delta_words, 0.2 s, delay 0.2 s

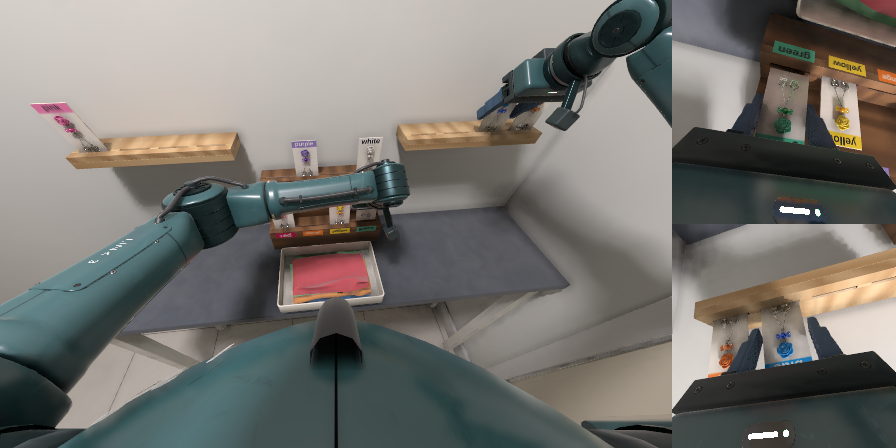R 343 191 490, -7 76 65, -100 -1 -10, 63. L 82 405 437, -5 79 61, -100 1 -10, 55. Base. Head 0 48. Camera 541, 0 74 67, 100 0 0

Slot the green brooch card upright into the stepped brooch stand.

R down 3 away 7 tipaway 0 L down 2 close 3 B500500500 E500499
